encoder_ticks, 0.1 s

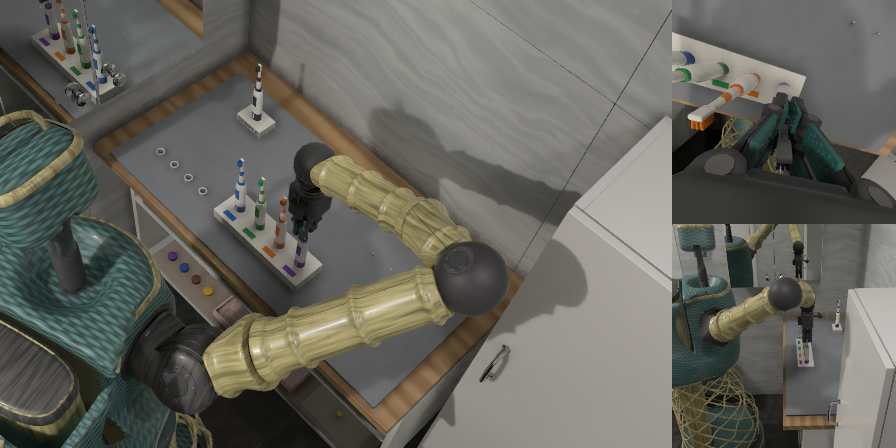R joints 146 46 36 133 113 62 -100, 531 -208 197, 1 0 -100, -27 -96 0, 4. Torso joints 576. Base. Camera -406 -568 1688, 54 17 -82, 47 -88 13
3708,2567,2462,3562,3333,2752,907,4,576,0,0,2048

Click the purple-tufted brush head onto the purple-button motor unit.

3716,2560,2455,3563,3340,2746,931,0,574,0,0,2048
